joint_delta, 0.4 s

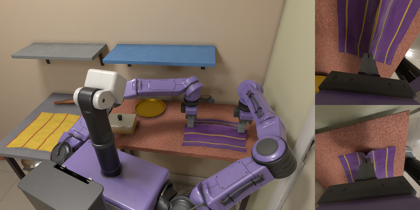R joints 141 44 41 83 -23 -104 -49, 549 -324 850, 1 1 -100, -97 -25 -2, 2. L joints 125 -8 70 61 98 105 -41, 491 -104 850, 2 0 -100, -94 -35 -2, 2. Torso joints 486. Base. Camera -252 -359 1536, 70 40 -59, 46 -89 -6

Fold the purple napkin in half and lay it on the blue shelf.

R585517532540516484540500 L606544516569480540472499 B500500500
